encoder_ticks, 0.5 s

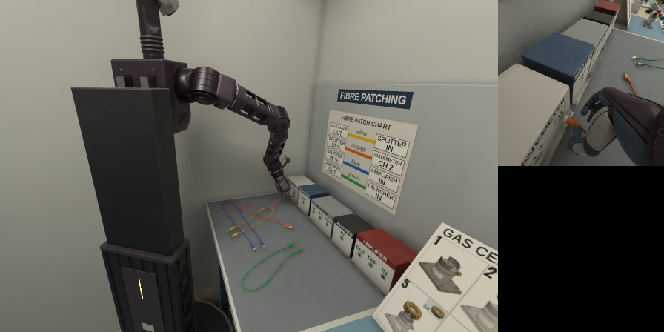R joints 62 47 -121 66 63 -56 -154, 428 -431 55, 49 -21 -84, -80 -49 -34, 14, tips 15 21 91, 14 58 92, 5 36 62, -8 33 53, -18 33 47. Torso joints 909. Base. Camera -638 -478 576, 92 22 -34, 24 -97 1
2748,2578,673,2796,2763,1410,293,14,15,21,91,14,58,92,5,36,62,-8,33,53,-18,33,47,909,0,0,2048

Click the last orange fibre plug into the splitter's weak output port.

2776,2644,659,3062,2707,1253,507,14,15,21,91,14,58,92,5,37,62,-8,34,55,-18,33,49,909,0,0,2048
